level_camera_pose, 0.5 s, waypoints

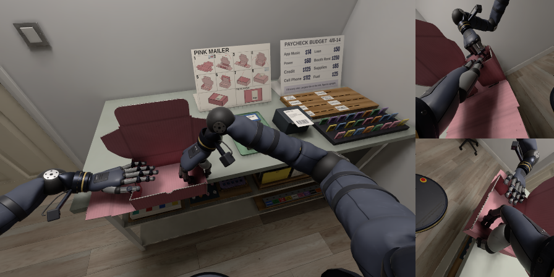R -30 482 309, 17 98 5, -95 18 -24, 31, tips 16 24 123, 23 69 124, 6 70 123, -10 41 63, -21 39 56. L -246 532 279, 49 87 6, -83 49 -27, 28, tips 52 -105 73, 27 -143 97, 5 -154 102, -18 -145 97, -41 -126 79. Base. Head -12 45. Camera 1331, 0 70 71, 100 0 0
R493620327517598505405518476031t500500500i500500500m500500500r500500500l500500500 L439633320549587506417549473028t500500500i500500500m500500500r500500500l500500500 B500500500 E500500

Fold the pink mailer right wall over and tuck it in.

R493624328536593509410537477000t502534489i499486497m499486497r500500495l500500496 L438637320547588506416547473034t500505509i500500501m500501500l501502505
